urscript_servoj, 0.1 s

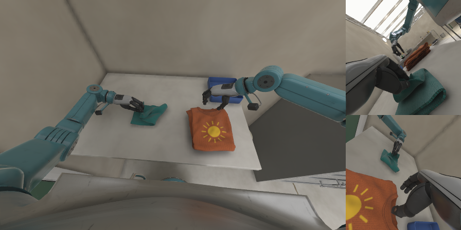R joints 73 53 -78 106 88 -48 -18, 474 -150 982, 3 7 -100, 42 90 8, 50, tips 15 14 125, 21 80 126, 4 79 126. L joints 38 30 -20 54 108 -91 -97, 477 215 895, 0 -59 -81, 0 81 -59, 2, tips 16 -42 123, 21 -59 126, 5 -58 125. Torso joints 358. Base. Head 5 56. Camera 122 6 1402, 56 4 -83, 8 -100 0
servoj([1.2769, 0.9272, -1.3666, 1.8475, 1.5289, -0.8343, -0.3141]) # right
rq_move(122) # right
set_thumb([0.015, 0.014, 0.125]) # right
set_index([0.021, 0.080, 0.126]) # right
set_middle([0.004, 0.079, 0.126]) # right
servoj([0.6638, 0.5204, -0.3409, 0.9492, 1.8882, -1.5858, -1.7013]) # left
rq_move(251) # left
set_thumb([0.016, -0.042, 0.123]) # left
set_index([0.021, -0.059, 0.126]) # left
set_middle([0.005, -0.058, 0.125]) # left
set_torso([0.358])
set_base([0.000, 0.000, 0.0000])
set_head([0.0802, 0.9799])

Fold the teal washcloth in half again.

rq_move(121) # right
set_middle([0.004, 0.078, 0.126]) # right
servoj([0.6945, 0.4977, -0.3371, 0.8122, 1.8976, -1.6303, -1.7997]) # left
rq_move(255) # left
set_thumb([0.018, -0.063, 0.113]) # left
set_index([0.020, -0.041, 0.119]) # left
set_middle([0.005, -0.049, 0.121]) # left
set_head([0.0787, 0.9796])
